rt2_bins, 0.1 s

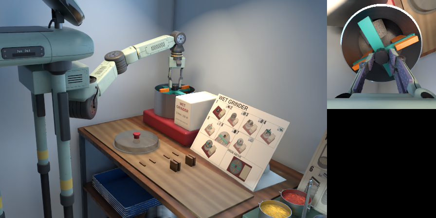R 840 184 1008, 0 0 -100, -89 46 0, 38. Base. Camera -265 -1237 1479, 56 76 -33, 82 -58 4

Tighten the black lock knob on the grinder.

0 128 128 128 128 128 87 195 128 128 128
